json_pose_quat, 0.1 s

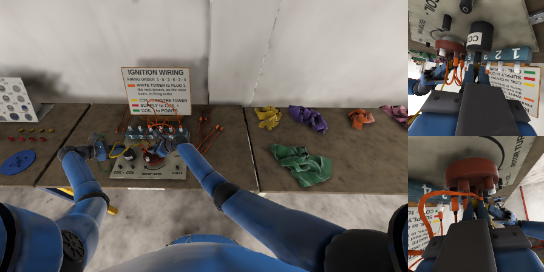R 566 279 104, 22 77 -59, -96 27 0, 13. L 569 441 109, 50 -67 -55, 80 59 1, 13. Base. Head 0 52. Camera 100 -3 816, 62 0 -79, 0 -100 0
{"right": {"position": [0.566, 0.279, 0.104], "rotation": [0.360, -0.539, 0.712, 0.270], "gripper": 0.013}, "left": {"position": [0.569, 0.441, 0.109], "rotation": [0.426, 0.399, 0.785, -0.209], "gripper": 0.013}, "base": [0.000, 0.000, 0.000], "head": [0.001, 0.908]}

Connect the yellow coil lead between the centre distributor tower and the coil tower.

{"right": {"position": [0.567, 0.280, 0.090], "rotation": [0.352, -0.540, 0.717, 0.266], "gripper": 0.000}, "left": {"position": [0.570, 0.442, 0.096], "rotation": [0.417, 0.398, 0.790, -0.211], "gripper": 0.000}}
